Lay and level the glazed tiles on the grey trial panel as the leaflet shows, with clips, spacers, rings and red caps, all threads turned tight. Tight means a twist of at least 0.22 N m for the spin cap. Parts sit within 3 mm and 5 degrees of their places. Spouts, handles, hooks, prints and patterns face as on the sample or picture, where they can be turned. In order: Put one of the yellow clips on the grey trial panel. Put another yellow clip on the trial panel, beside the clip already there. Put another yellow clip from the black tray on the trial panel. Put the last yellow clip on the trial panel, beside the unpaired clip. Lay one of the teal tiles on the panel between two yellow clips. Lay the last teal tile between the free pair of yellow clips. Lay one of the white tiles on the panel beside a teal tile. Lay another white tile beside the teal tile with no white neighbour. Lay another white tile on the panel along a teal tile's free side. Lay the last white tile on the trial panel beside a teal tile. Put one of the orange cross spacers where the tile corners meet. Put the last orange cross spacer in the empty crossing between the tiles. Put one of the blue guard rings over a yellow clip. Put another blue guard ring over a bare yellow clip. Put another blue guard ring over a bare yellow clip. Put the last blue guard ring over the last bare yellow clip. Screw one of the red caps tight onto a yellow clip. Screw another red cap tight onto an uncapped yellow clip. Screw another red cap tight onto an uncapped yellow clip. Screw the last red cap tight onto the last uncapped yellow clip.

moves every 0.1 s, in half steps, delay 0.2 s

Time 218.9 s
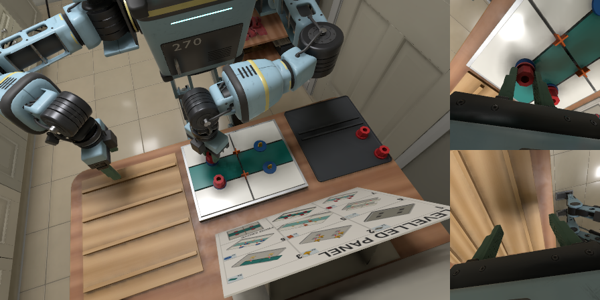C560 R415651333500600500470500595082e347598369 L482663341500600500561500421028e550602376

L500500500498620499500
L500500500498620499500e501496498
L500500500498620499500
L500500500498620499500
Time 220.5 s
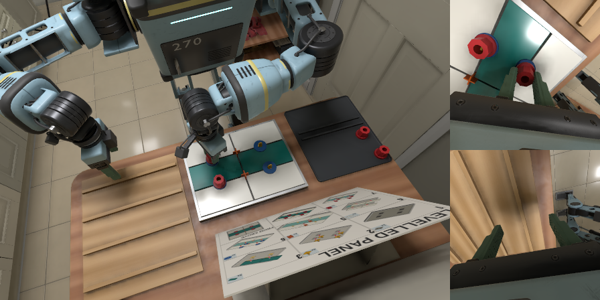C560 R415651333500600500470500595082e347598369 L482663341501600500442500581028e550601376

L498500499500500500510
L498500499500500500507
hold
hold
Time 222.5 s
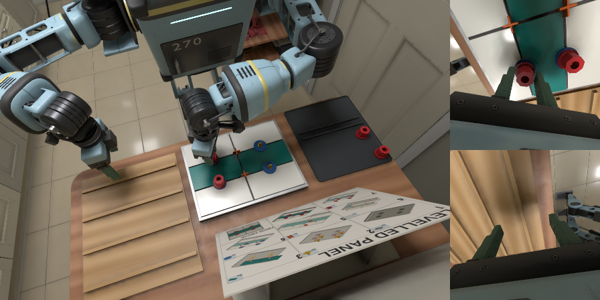C560 R415651333500600500470500595082e347598369 L482663341500600500502500400035e550602376

L500500500502380501500
L500500500500380500500
L500500500501380502500e502502501
L500500500501380502500
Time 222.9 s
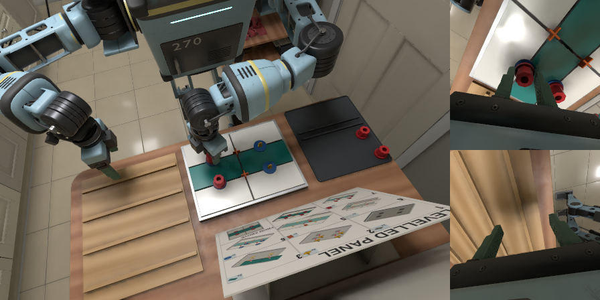C560 R415651333500600500470500595082e347598369 L482663341500600500579500439035e550602376

L500500500500380500500
L500500500500380500500e500502500
L498500499501380502500
L500500500501380502500
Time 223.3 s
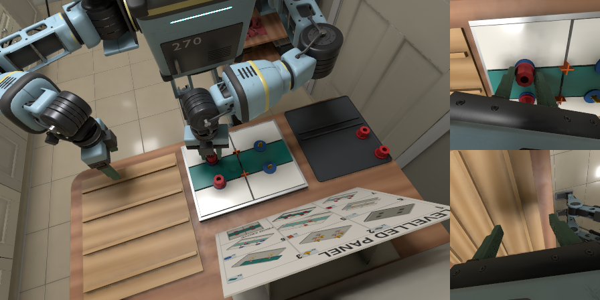C560 R415651333500600500470500595082e347598369 L482663341500600499598500522035e550603376

L500500500502382501500e500502500
L500500500500394500500
L500500500500414500500
L500500500500450500500
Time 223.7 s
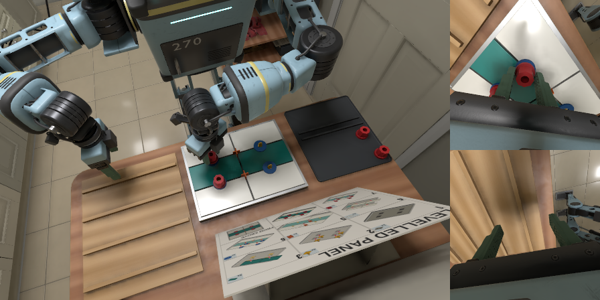C560 R415651333500600500470500595082e347598369 L482663341500600500546500589035e550604376

L502500501500482500500
L500500500
hold
L500500500500500500465
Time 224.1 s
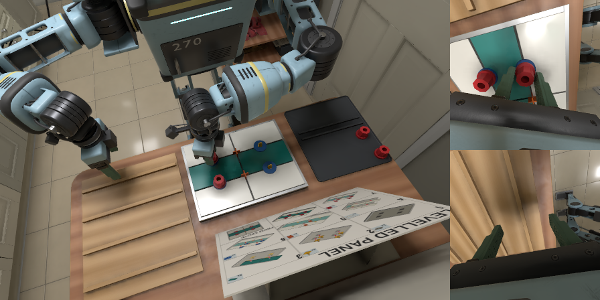C560 R415651333500600500470500595082e347598369 L482663341500600500517500599035e550604376

L500500500
hold
hold
L500500500500506500500
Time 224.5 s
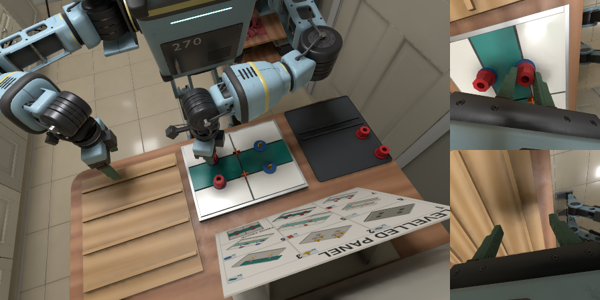C560 R415651333500600500470500595082e347598369 L482663341500600500517500599028e550604376

L500500500500534500500
L500500500500568500500e500492500
L500500500498596499500
L500500500498612499500
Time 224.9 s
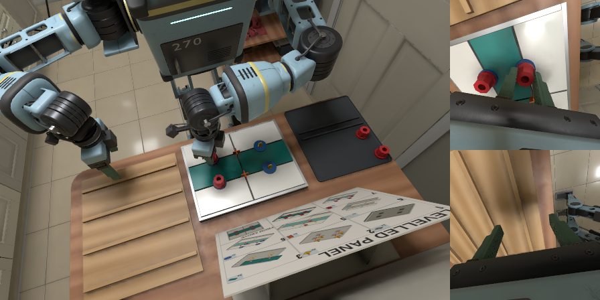C560 R415651333500600500470500595082e347598369 L482663341500600500533500594028e550604376

L500500500500618500500e502496501
L500500500500620500500
L500500500498620499500
L500500500498620499500e497494497
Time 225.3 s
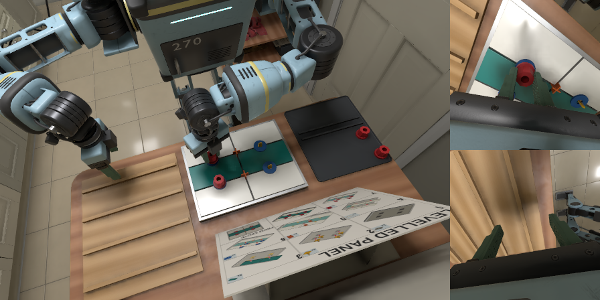C560 R415651333500600500470500595082e347598369 L482663341500600500591500540028e550603376

L500500500498620499500
L500500500498622499500
L500500500498620499500e498494499
L500500500498620499500
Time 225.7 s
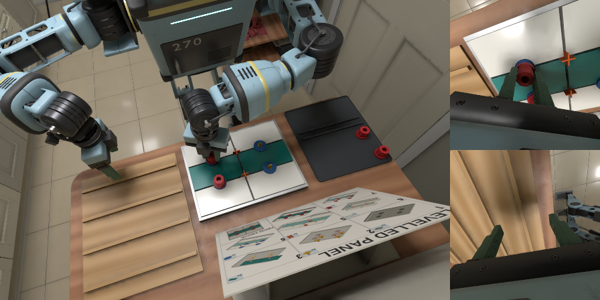C560 R415651333500600500470500595082e347598369 L482664341500600500589500455028e551603376

L500500500498620499500
L500500500498620499500e500496500
L500500500498620499500
L500500500498620499500
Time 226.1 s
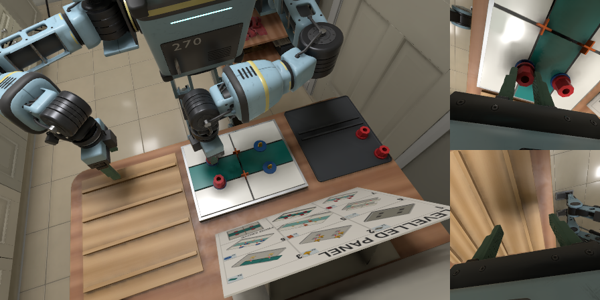C560 R415651333500600500470500595082e347598369 L482664341500600500521500402028e550602376

L500500500498620499500e500496500
L500500500498622499500
L500500500498622499500
L500500500498620499500e497498497
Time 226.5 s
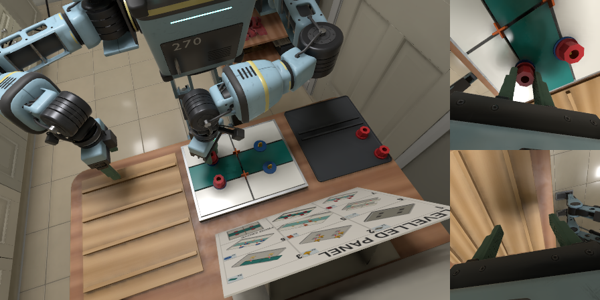C560 R415651333500600500470500595082e347598369 L482664341500600500438500422028e550601376

L500500500498620499500
L500500500498620499500
L500500500500620500500e498496499
L498500499501618498500
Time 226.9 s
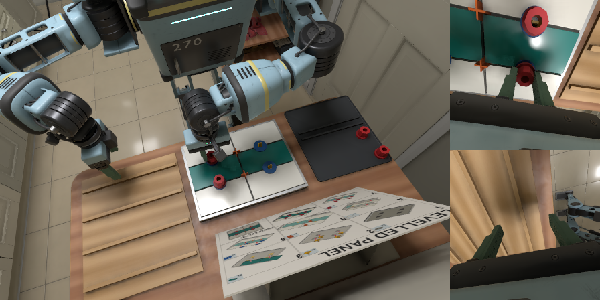C560 R415651333500600500470500595082e347598369 L482664341500600499400500499028e550602376

L498500499498606499500
L500500500498586499500
L500500500500550500500
L500500500500518500500
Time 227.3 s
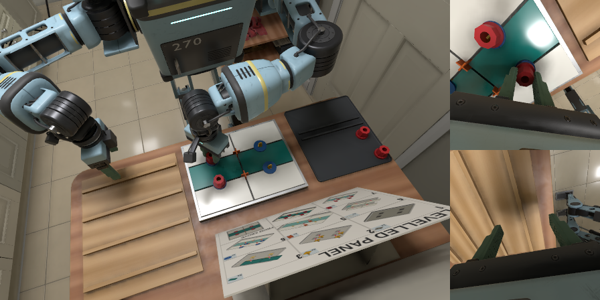C560 R415651333500600500470500595082e347598369 L482664341500600500430501572028e550601376

hold
hold
L500500500500500500510
L500500500500500500507
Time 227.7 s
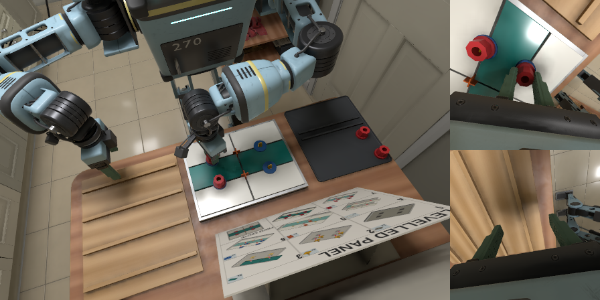C560 R415651333500600500470500595082e347598369 L482664341500600500442501581028e550601376

hold
hold
L500500500500482500500e500494500
L500500500500450500500
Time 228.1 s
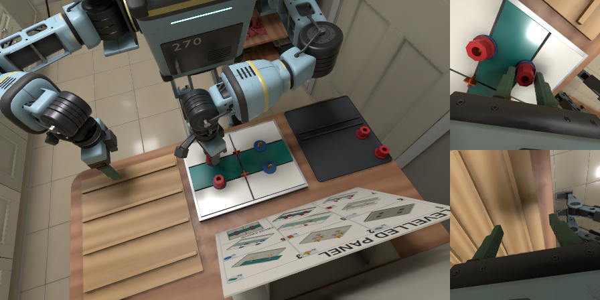C560 R415651333500600500470500595082e347598369 L482664341500600500442501581035e550601376

L500500500501418502500
L500500500501394502500e500500500
L500500500500384500500
L498500499500382500500
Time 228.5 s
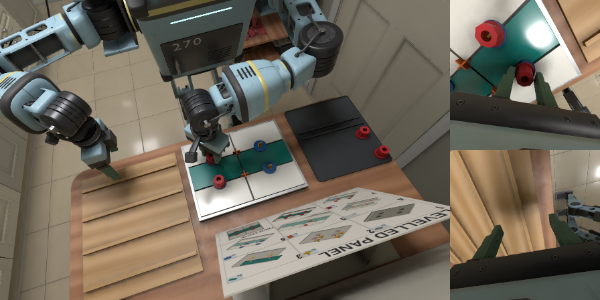C560 R415651333500600500470500595082e347598369 L482664341500600500408500539035e550601376

L500502500502380501500e500502500
L501500498502378501500
L500498500500380500500
L499500502499380502500e504500501
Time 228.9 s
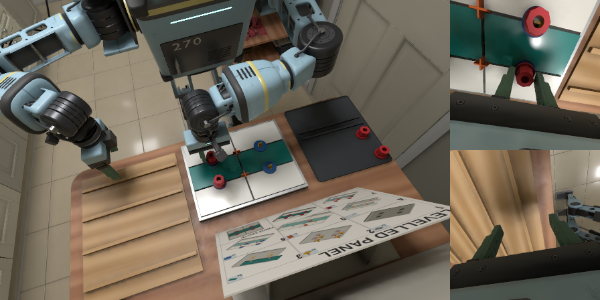C560 R415651333500600500470500595082e347598369 L482664341500600500412500453035e550601376

L500500500499380502500
L501500498502382501500
L500500500502380501500e498500499
L500500500502380501500
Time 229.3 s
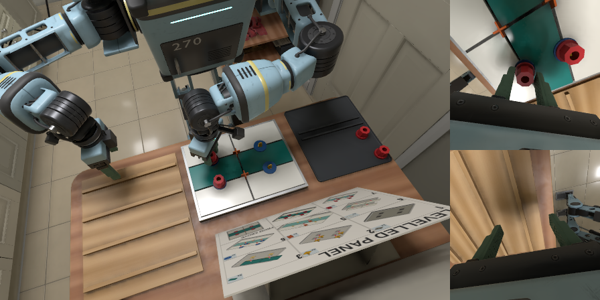C560 R415651333500600500470500595082e347598369 L482664341500600500480500402035e550602376

L500500500500380500500
L500500500500380500500e500502500
L500500500502380501500
L500500500501380502500e502500501
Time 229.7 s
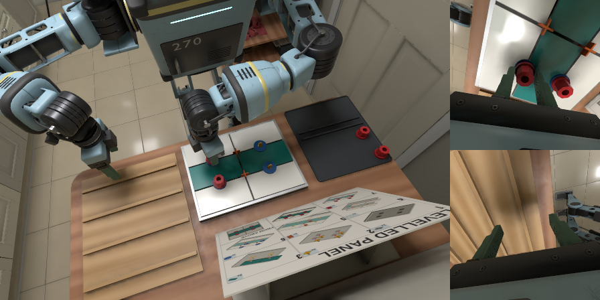C560 R415651333500600500470500595082e347598369 L482664341500600499563499423035e550603376

L500500500499380502500
L502500501500380500500
L502500501502380501500e500504500
L500500500501380502500
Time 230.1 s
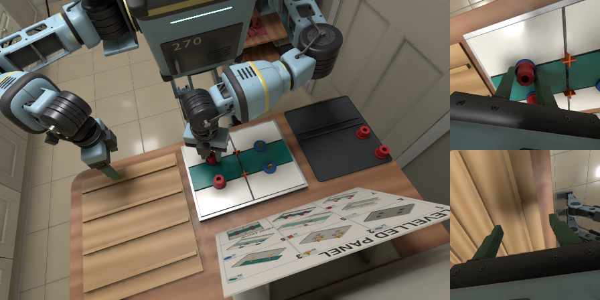C560 R415651333500600500470500595082e347598369 L482664341500600499600500500035e550603376

L498500499499380502500e500502500
L500500500502380501500
L500498500502388501500
L500500500500402500500e500502500
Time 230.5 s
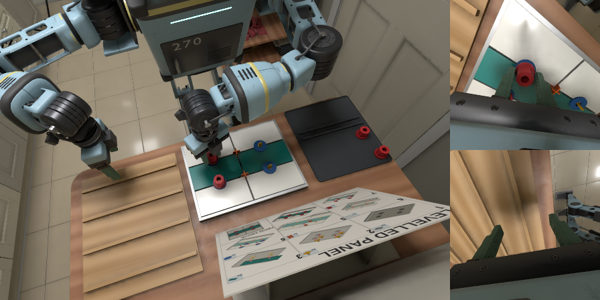C560 R415651333500600500470500595082e347598369 L482664341500600500563500578035e550604376

L500500500500432500500
L500500500500468500500
hold
hold
